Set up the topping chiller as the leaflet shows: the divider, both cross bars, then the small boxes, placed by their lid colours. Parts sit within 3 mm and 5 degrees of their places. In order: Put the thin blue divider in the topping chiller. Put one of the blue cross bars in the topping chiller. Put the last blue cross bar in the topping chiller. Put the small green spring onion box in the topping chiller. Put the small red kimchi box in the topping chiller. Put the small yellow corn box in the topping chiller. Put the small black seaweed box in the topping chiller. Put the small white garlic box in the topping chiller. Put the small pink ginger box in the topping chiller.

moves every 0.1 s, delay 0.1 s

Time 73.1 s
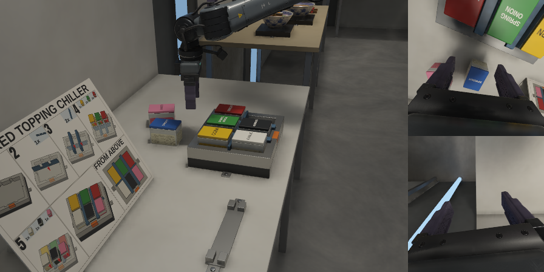C528 R508577664500600500486500401094e598536673 L487618532500600500493500400078e570540542

L462504538500495500500
L463506538500495500500
L465509535500495500500
L469511532500495501500
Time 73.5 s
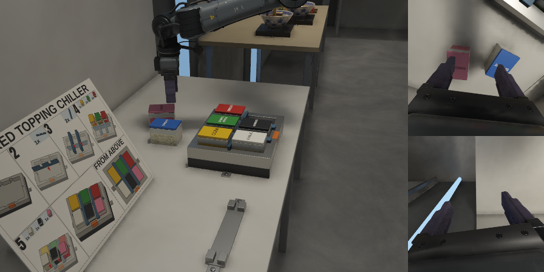C528 R508577664500600500486500401094e598536673 L473620547500600500500500400078e560542541

L478514522500497501500
L488515512500498500500
L495509505
hold
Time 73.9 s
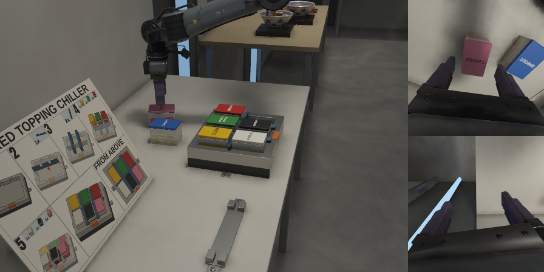C528 R508577665500600500486500401094e598536673 L464626555500600500505499400078e548543540

hold
L500500500
L500503500
L500514500
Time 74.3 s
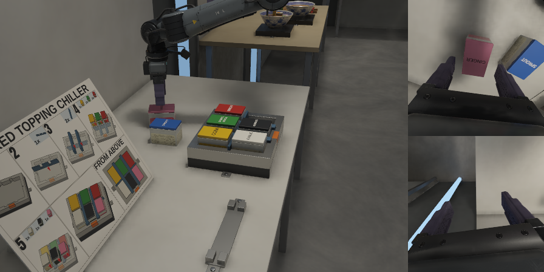C528 R508577665500600500486500401094e598536673 L464627555500600500505500400078e548543540

L500524500500500500460
L500525500500500500460
L500520499500500500460
L500511499
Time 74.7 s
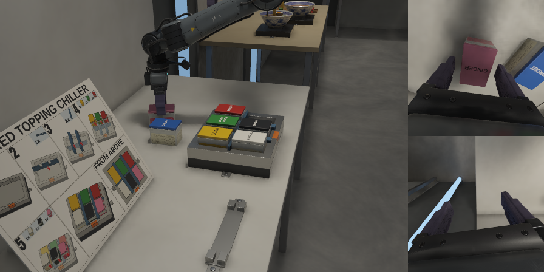C528 R509577665500600500486500401094e598536673 L464637555500600500505500400078e543542539

L500503500
L500500500500500500460
L500500500500500500490
L500500500500500500490
L500500500500500500490
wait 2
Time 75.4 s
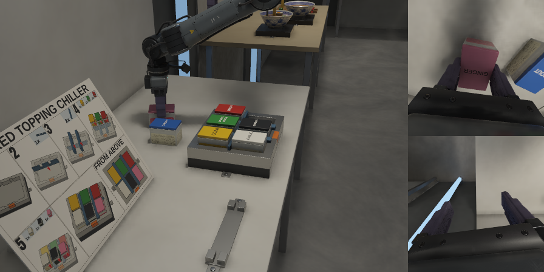C528 R509577665500600500486500401094e598536673 L464638555500600500505500400056e543542539

L500488500
L502476500
L506464498
L512457496500502500500
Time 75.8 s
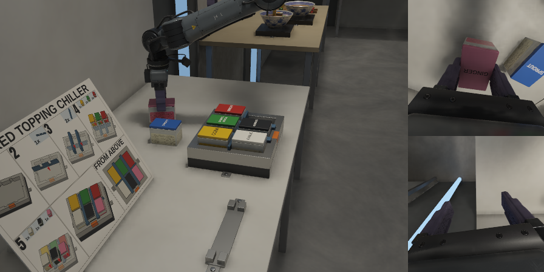C528 R508577665500600500486500401094e598536673 L465628555500600500505500400056e548543540

L522458492500503500500
L532465488500504500500
L540475485500505500500
L545484484500506499500
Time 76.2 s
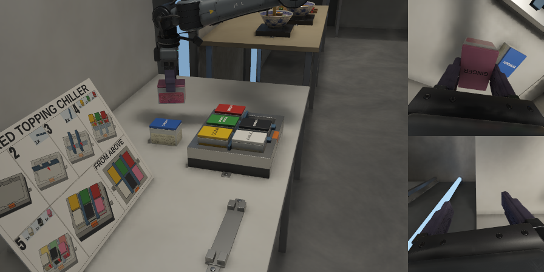C528 R508577665500600500486500401094e598536673 L476613551499600500500500400056e561542543

L547491483500506499500
L548496482500506500500
L549499482500507500500
L549500482500507500500e538481497
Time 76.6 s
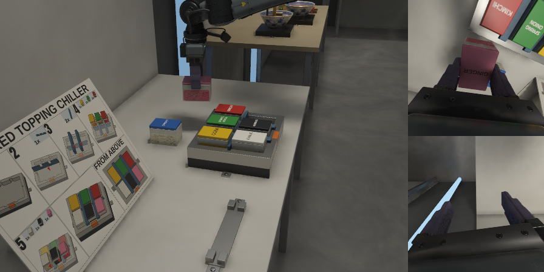C528 R509577665500600500486500401094e598536673 L497610543500600500490500400056e580536546

L548501483500506500500e537478493
L548501481500506499500
L549501483500506499500
L548501483500506500500
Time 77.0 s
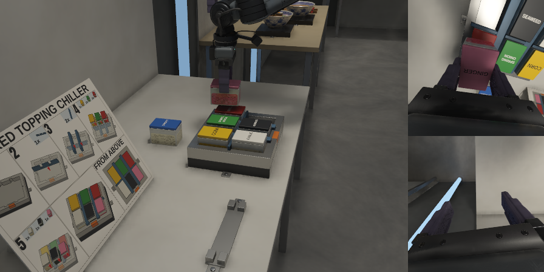C528 R508577665500600500486500401094e598536673 L521611534500600500479500402056e601524543

L546502483500506500500
L541504485500505500500
L531505489500504500500
L521505492500503500500
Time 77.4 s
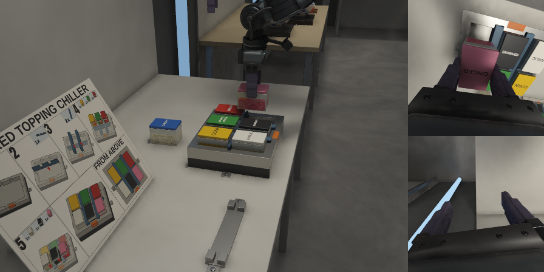C528 R509577664500600500486500401094e598536673 L539612527500600500471500404056e612511536

L511504496
L503501499
hold
hold
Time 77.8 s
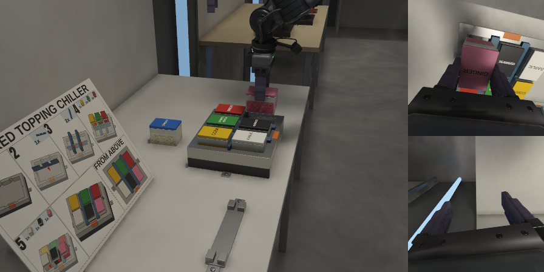C528 R509577665500600500486500401094e598536673 L541613526500600500470500405056e614509535

L499507500
L499515501
L499517501
L499516500
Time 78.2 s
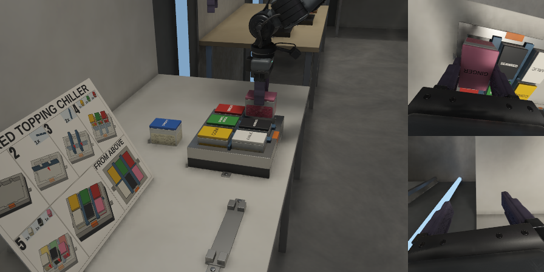C528 R508577665500600500486500401094e598536673 L541619526500600500470500404056e612511534

L499517500
L500518500
L500517500
L500516500
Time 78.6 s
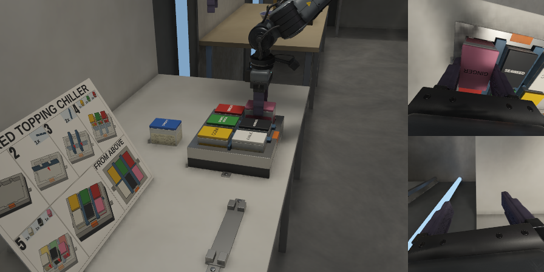C528 R509577665500600500486500401094e598536673 L541627526500600500470500404056e609514533

L500512500
L500508500500500500514
L500504500500500500510
hold
